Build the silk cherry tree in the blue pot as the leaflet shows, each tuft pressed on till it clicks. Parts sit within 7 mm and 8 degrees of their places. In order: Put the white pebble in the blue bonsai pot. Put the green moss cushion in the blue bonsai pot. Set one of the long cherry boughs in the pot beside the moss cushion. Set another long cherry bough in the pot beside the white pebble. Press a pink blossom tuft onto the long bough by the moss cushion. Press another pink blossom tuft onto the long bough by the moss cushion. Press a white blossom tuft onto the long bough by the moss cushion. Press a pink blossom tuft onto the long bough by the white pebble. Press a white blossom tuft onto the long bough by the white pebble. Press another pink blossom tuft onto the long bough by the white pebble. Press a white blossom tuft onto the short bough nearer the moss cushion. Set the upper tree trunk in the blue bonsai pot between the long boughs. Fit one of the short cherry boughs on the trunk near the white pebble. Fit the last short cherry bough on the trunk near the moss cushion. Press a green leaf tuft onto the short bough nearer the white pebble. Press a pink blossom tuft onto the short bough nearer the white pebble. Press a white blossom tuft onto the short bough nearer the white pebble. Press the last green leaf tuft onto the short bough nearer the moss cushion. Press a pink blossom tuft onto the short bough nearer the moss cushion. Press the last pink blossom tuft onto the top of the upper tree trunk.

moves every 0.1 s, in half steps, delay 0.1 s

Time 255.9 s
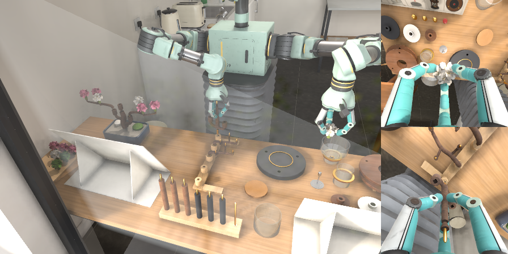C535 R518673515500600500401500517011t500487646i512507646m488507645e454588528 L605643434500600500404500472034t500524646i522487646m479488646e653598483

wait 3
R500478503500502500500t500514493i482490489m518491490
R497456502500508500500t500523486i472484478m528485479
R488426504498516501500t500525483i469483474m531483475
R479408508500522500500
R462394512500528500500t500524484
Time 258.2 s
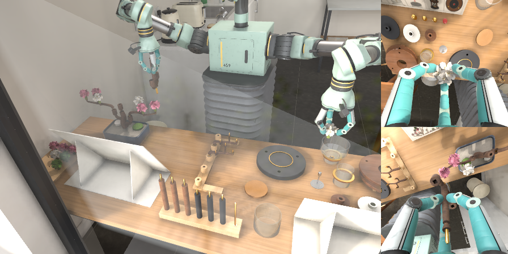C535 R448620529501600500466501594009t500489645i511507645m489507645e422571593 L604643434500600500404500472034t500525646i523487646m479488646e653598483

R368496528501542502500t500523485i468483473
R369502530502542503500e484532529
R371512529502540503500
R375524528501538504500e480544514
R390538525501532504500
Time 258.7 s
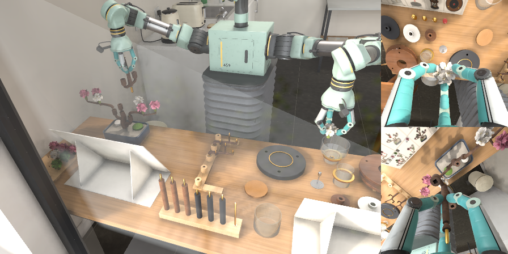C535 R416621536501600500501500600009t500489645i511507645m489507645e418579605 L604643434500600500404500472034t500525646i523487646m479488646e653598483

R412546521501526502500
R440546513501520502500
R467538509501514502500
R488526504500508503500
R497516502500504503500
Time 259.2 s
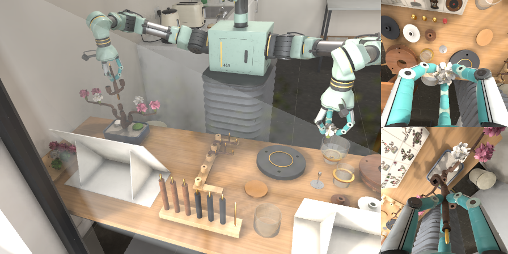C535 R402630538501600500516500599009t500489645i511507645m489507645e415585606 L604643434500600500404500472034t500525646i523487646m479488646e653598483

hold
hold
hold
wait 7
R503506500503500500500
R503516498506502501500
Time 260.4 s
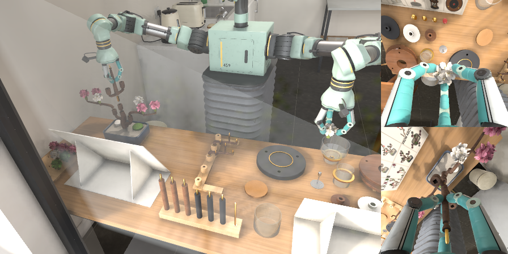C535 R402632538500600500517500598009t500489645i511507645m489507645e415587606 L604643434500600500404500472034t500525646i523487646m479488646e653598483

R503522498
R502522499
R501518502
R502516503
R502510503
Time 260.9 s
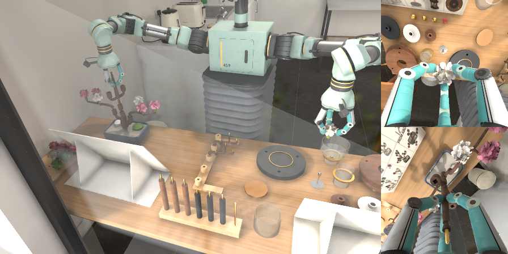C535 R402637538500600503518497598009t500489645i511507645m489507645e414588605 L604643434500600500404500472034t500525646i523487646m479488646e653598483

hold
R501498502
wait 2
Lt501487495i484513491
R501498502
R501506502
R501514502
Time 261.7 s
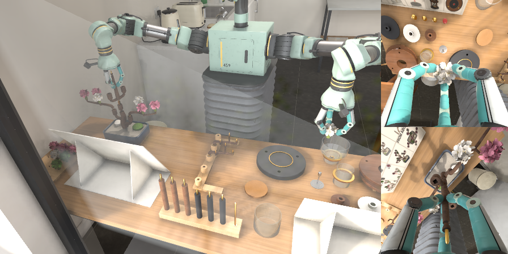C535 R402638538500600502518498598009t500489645i511507645m489507645e414589605 L604643434500600500404500472034t500525646i523487646m479488646e653598483

R502518503
R501518502
R501512502
hold
hold
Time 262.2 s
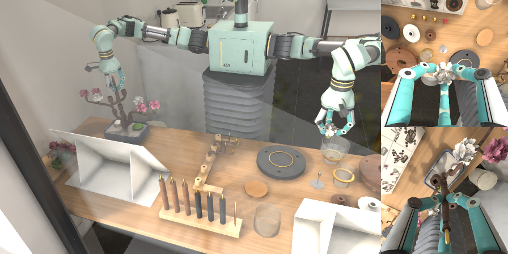C535 R402642538500600502518498598009t500489645i511507645m489507645e414591606 L604643434500600500404500472034t500525646i523487646m479488646e653598483

Rt500518490i474486481m525487483
Rt500506497i490495495m509495495
Rt500499500i501500500m499500500
Rt500498500i502501500m498501500
Rt500497500i502501500m498501500
Rt500496500i503502500m497502500
Rt500491500i507504500m492504500
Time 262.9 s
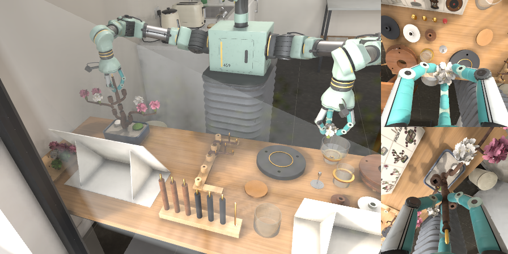C535 R402642538499600502518498598014t500486645i513508646m486509646e414591606 L604643434500600500404500472034t500525646i523487646m479488646e653598483

R502496503t500492501m494503501
Rt500494501
Ri503501501m498501501
hold
R501496502m499500500
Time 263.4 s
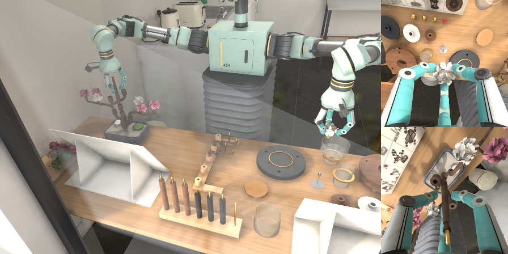C535 R402642538500600502518498598031t500476646i520512646m480512646e413591606 L604643434500600500404500472034t500525646i523487646m479488646e653598483

R501492502
R501478502
R501460502
R501444502
R501434502
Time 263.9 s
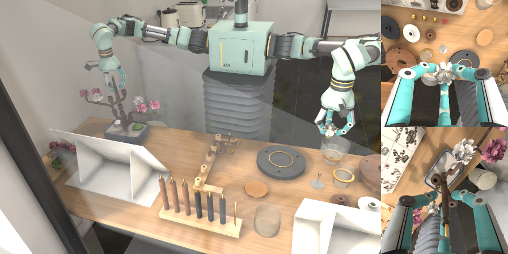C535 R402638538500600502518498598032t500476646i521512647m479512646e414589605 L604643434500600500404500472034t500525646i523487646m479488646e653598483

R501430502
R503428500500498500500
R510430500500490500500
R521432495501482502500
R547448486501470502500 Lt501488495i484512492m512506495
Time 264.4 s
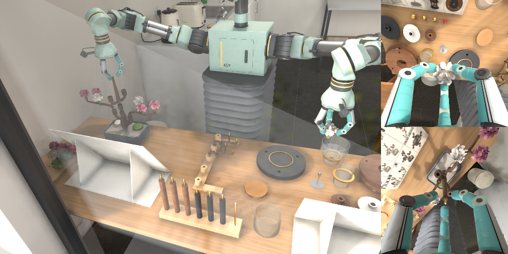C535 R403624537500600502516498599032t500476646i521512647m479512646e417582604 L604643434500600500404500472034t500525646i523487646m479488646e653598483

R575466474501458502500
R599492463498444501500
R610512458498436501500
R616526456498430501500
R615534457500428500500
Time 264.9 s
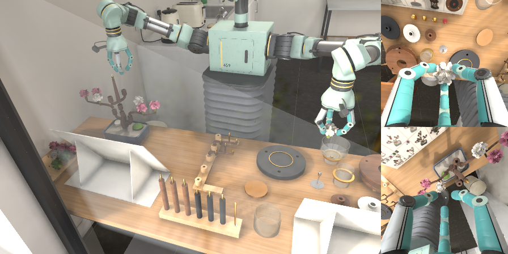C535 R419618531497600502482498598032t500476646i521512647m479512646e419576599 L604643434500600500404500472034t500525646i523487646m479488646e653598483

R611538460499424498500
R607542460499424498500
R605544462497424500500
R601546462497424500500
R599546463496424498500
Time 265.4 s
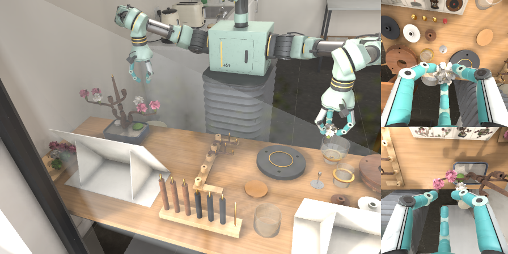C535 R444627522496600500430497572032t500476646i521512647m479512646e420576587 L604643434500600500404500472034t500525646i523487646m479488646e653598483

R598548465498424497500e516504430
R596548466498424497500
R593550465499424498500
R592550466497424500500
R592552466496424498500
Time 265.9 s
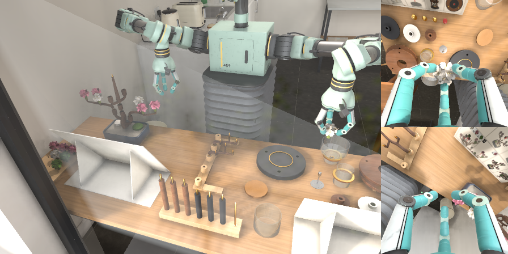C535 R466639513498600497402498520032t500476646i521512647m479512646e424577571 L604643434500600500404500472034t500525646i523487646m479488646e653598483

R592554466498424497500
R593556465498424497500
R593558465499424498500
R595562464499424498500
R595566464499426498500
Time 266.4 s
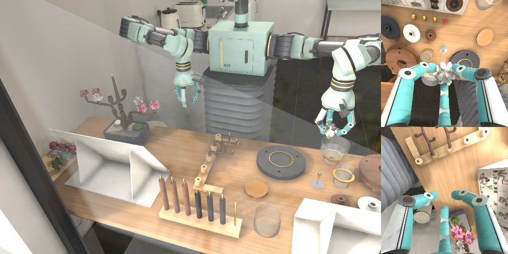C535 R490653504501600495411499455032t500476646i521512647m479512646e435583547 L604643434500600500404500472034t500525646i523487646m479488646e653598483

R595568464498426497500
R593572465498430497500
R590574468498434497500
R578570471499442498500
R564562476499452498500
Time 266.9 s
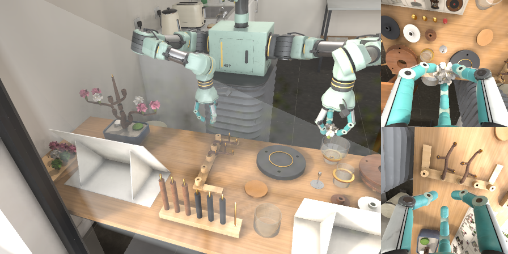C535 R510668497505600497444500417032t500476646i521512647m479512646e447591531 L605643434500600500404500471034t500525646i523487646m479488646e653598483

R544550486499466498500
R527538493499478498500
R510524497499488498500
R503512500
R500504503500498500500
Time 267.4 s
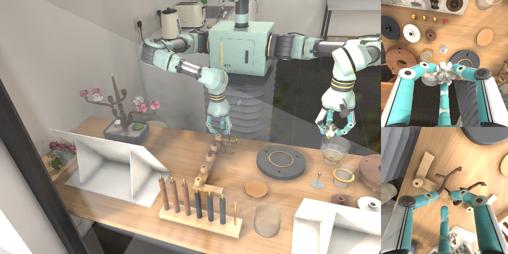C535 R520679493506600498468500405032t500476646i521512647m479512646e456598523 L605643434500600500404500471034t500525646i523487646m479488646e653598483

hold
R500498503
hold
hold
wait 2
R500516503
